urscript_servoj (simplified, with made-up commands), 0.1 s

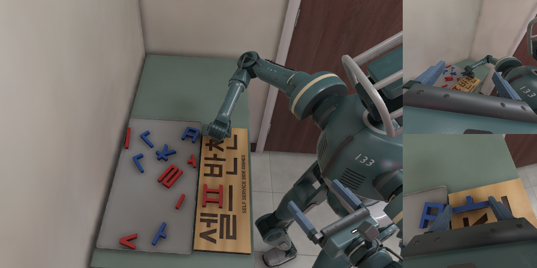R joints 30 76 -58 118 -128 110 160, 267 -467 845, -30 -56 -77, -88 47 0, 83. L joints 50 37 0 122 -61 75 -13, 347 124 1291, 5 -100 -7, -100 -5 0, 110. Torso joints 400. Base. Camera 744 367 1946, -29 -58 -76, -91 42 2
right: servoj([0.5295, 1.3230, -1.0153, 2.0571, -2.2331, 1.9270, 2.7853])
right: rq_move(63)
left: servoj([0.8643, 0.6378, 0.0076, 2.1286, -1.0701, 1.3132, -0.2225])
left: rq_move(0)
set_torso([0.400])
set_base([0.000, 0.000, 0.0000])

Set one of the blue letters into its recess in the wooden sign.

right: servoj([0.5231, 1.3161, -1.0205, 2.0473, -2.2418, 1.9172, 2.7865])
right: rq_move(86)
